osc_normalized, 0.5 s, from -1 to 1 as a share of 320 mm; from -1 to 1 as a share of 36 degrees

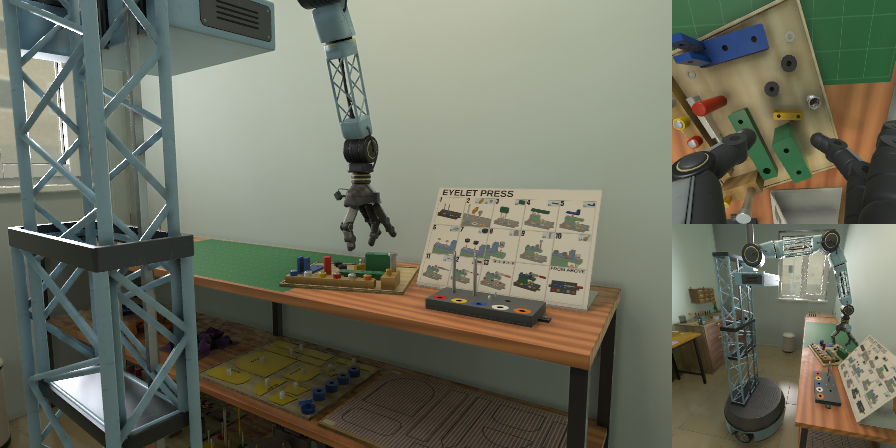R 737 129 102, 1 0 -100, 100 -3 1, 73, tips 0 -50 176, 30 123 158, 0 47 178, -30 123 158. Base. Camera -396 -732 332, 76 64 -12, 65 -76 -1

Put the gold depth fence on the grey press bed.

[0.017, 0.028, -0.039, -0.008, -0.017, -0.034, 0.04, 0.000, 0.000, 0.000, 0.000, 0.000, 0.000, 0.000, 0.000, 0.000, 0.000, 0.000, 0.000, 0.000, 0.000, 0.000]
